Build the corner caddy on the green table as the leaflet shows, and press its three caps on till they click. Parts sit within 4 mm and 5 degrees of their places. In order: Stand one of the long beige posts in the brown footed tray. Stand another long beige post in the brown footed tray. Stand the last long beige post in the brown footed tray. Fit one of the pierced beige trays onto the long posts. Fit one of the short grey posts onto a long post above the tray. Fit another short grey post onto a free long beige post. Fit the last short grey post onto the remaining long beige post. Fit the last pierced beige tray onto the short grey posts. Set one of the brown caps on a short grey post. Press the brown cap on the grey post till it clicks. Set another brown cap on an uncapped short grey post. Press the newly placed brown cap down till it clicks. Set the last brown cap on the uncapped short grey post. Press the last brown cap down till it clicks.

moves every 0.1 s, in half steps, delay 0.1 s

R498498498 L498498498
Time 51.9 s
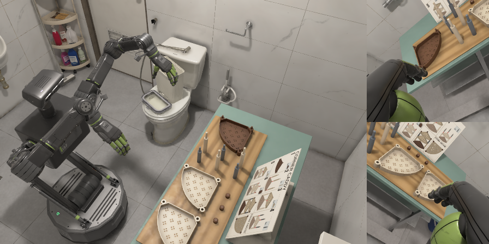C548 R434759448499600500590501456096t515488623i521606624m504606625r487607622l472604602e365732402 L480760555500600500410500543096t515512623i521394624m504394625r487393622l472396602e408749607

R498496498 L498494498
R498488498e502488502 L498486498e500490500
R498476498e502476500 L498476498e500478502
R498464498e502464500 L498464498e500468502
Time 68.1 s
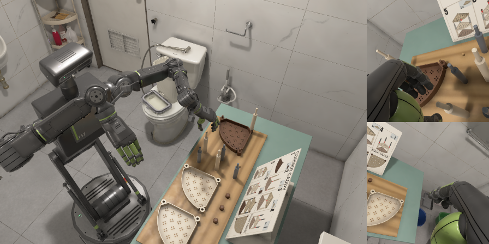C548 R459710404499600500572501431096t515488623i521606624m504606625r487607622l472604602e379682382 L535783490500600500400500498040t514481624i522425626m504425625r488425622l473423610e493747564

hold
hold
hold
L498530498t501494500i499506500m500505500r500505500l500503500
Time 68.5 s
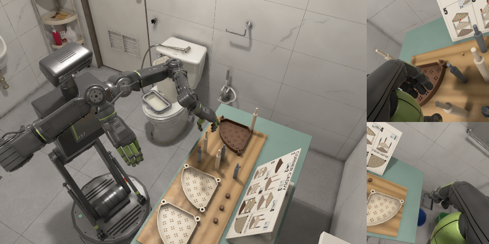C548 R459709405499600500572501431096t515488623i521606624m504606625r487607622l472604602e379682382 L535783490500600500400500498040t514481624i522425626m504425625r488425622l473423610e493747564

L498562494
L496576496t500494500i500506500m500505500r500505500
L498570498t500496500i500506500m500505500r500505500l500503500e496512502
L498554500t500496500i500506500m500505500r500505500l500503500
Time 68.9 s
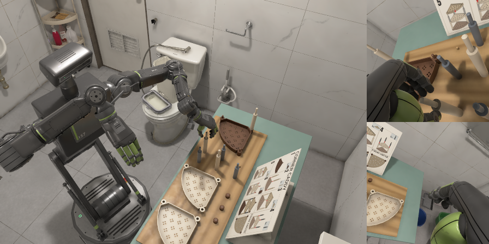C548 R459710405499600500572501431096t515488623i521606624m504606625r487607622l472604602e379682382 L535796489500600500400500499029t515475624i521432626m504431625r488430622l473426610e492750564

L496536500t500496500i500506500m500505500r500505500l500504500
L496520500t500496500i500506500m500505500r500505500l500505500
Lt500496500i500506500m500505500r500505500l500505500
Lt500496500i500507500m500505500r500505500l500505500
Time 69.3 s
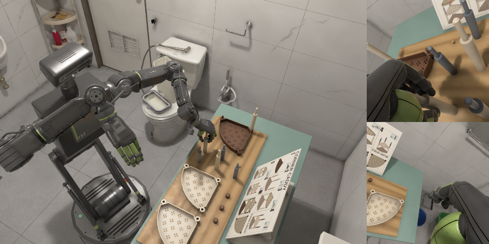C548 R459709405499600500572501431096t515488623i521606624m504606625r487607622l472604602e379683382 L535803489500600500400500498017t515470624i521439626m504437625r488437622l473432610e492752564

L498494500t500501500i500507500m500505500r500505500l500506500
L498480500t500497499i500503499m500500499r500507500l500510499
L498464500t501491497i500503498m500500499
L496446500t501486496i500503498m500500499
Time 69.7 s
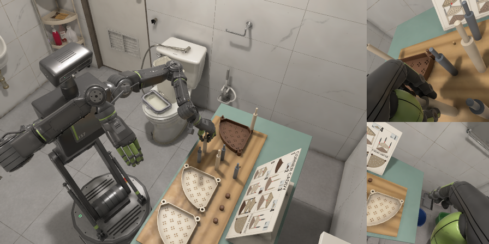C548 R459710405499600500572501431096t515488623i521606624m504606625r487607622l472604602e379683382 L535801489500600500400500498014t515471625i521444626m504440625r488444622l472441609e492752564

L496438500t501490497i500503498
L496456502t500494499m500503499l500501500
Li499505498
L498496500m500504499
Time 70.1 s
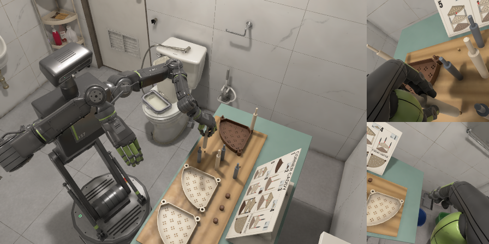C548 R459709405499600500572501431096t515488623i521606624m504606625r487607622l472604602e379683382 L535791489500600500400500498013t515468624i522442625m504438625r488446622l472444609e492749564

hold
L500496502500498500500t501493498
L508494521500492500500
L521490546502484500500t501492498
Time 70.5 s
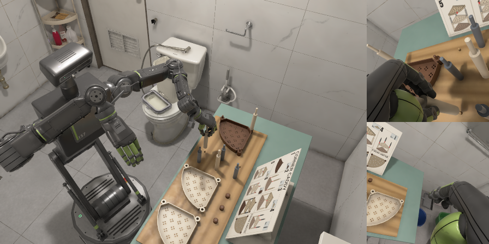C548 R459710405499600500572501431096t515488623i521606624m504606625r487607622l472604602e379683382 L535791490500600500400500497013t515468624i521443625m504439626r488446622l472444609e492749564

L533486569504478500500
L540484579504472500500
L544484583502470498500
L544484585502470498500m500504498
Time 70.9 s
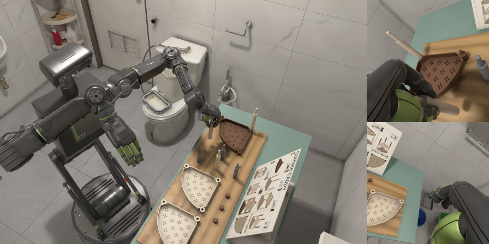C548 R459709405499600500572501431096t515488623i521606624m504606625r487607622l472604602e379683382 L543789505499600502402500480012t515468624i521443625m504439626r488446622l472444609e490734569

L544484585504470500500t501492498
L544486583504472500500t501491498i500505499
L544486585504472500500
L542486587504472500500
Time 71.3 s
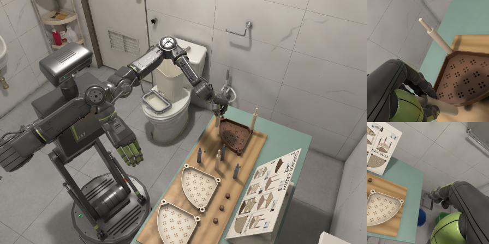C548 R459710404499600500572501431096t515488623i521606624m504606625r487607622l472604602e379683382 L554787524498600504409500459012t516468624i521442626m504439625r488446622l472444609e486721571

L536486581502472498500
L531488572502476498500
L522488556502482498500
L511492535502488500500
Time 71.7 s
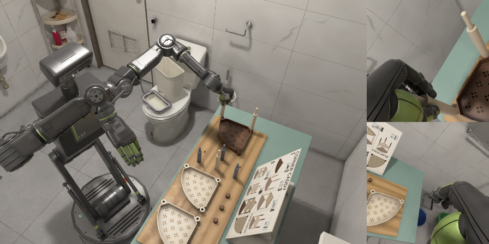C548 R459710405499600500572501431096t515488623i521606624m504606625r487607622l472604602e379683382 L562785540498600505418501442012t516468624i521443626m504439625r488446622l472444609e485717572

L503494516
hold
L498496502
hold
L496498500500500498500
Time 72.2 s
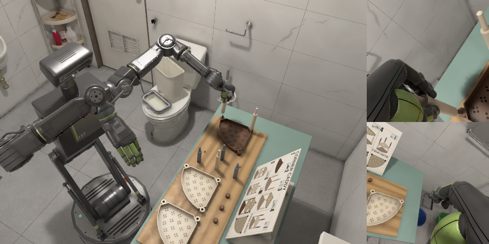C548 R459710404499600500572501431096t515488623i521606624m504606625r487607622l472604602e379683382 L563784544497600506420501440012t516468624i521443626m504439625r488446622l472444609e485717572

L496510504496500496500
L495524508492500493500
L496526506
L498522502
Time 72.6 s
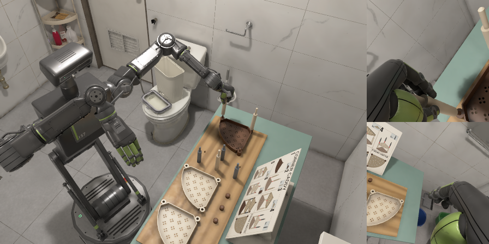C548 R459710405499600500572501431096t515488623i521606624m504606625r487607622l472604602e379683382 L563788545500600502420501439012t516468624i521443626m504439625r488446622l472444609e484716572

L498522498
L498524498
L496524500
L496520502
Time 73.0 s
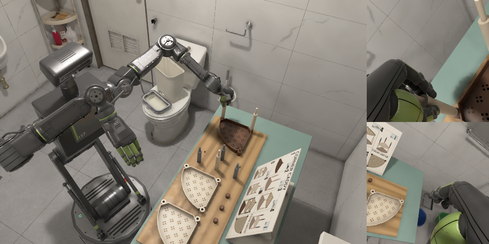C548 R459710405499600500572501431096t515488623i521606624m504606625r487607622l472604602e379683382 L563794544500600502420501439012t516468624i521443626m504439625r488446622l472444609e485718572

L496512502t499491498i499506498
hold
hold
hold
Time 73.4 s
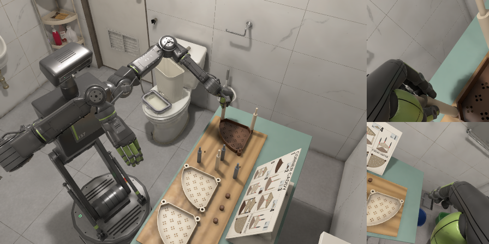C548 R459709405499600500572501431096t515488623i521606624m504606625r487607622l472604602e379683382 L563796545500600502420502439012t515468625i521443626m504439625r488446622l472444609e485720572

L498496500t500493498i500504499m501503499
L498494500t500498500i500501500m500501500
L498492500t500501500i500499500m500499500r500499500l500499500
L498484500t500503500i500497500m500497500r500496500l500496500
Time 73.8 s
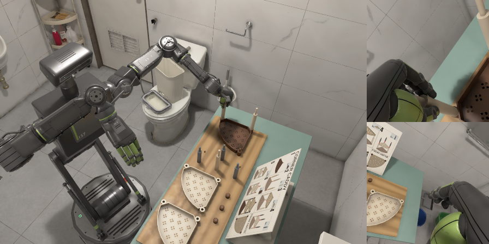C548 R459710405499600500572501431096t515488623i521606624m504606625r487607622l472604602e379683382 L563796545500600502420501439013t515469625i521442626m504438626r488446622l472444609e485720572

L496458500t500505500i500495500m500495500r500494500l500494500
L496432498t500514499i500483499m500486499r500481500l499484501
L496414498500504500500t500511500i500485500m500490500
L496412496500512500500t500507500l500489500
